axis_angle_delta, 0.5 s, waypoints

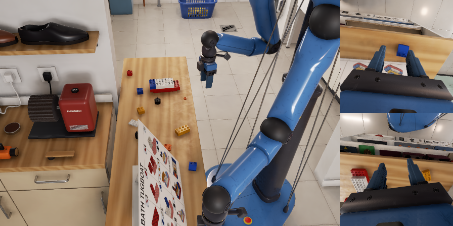R 237 -218 158, 0 0 -100, 0 100 0, 50. L 513 446 62, -1 -1 -100, 35 94 -1, 49. Base. Camera 791 863 1034, -24 -71 -67, -94 33 0

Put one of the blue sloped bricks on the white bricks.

right position: 0.0 0.0 0.0; rotation: 0.83 0.55 -0.13 0.2; gripper: 5.0
left position: 1.3 1.0 -1.1; rotation: 0.78 -0.52 -0.36 0.5
base: 0.0 0.0 0.0
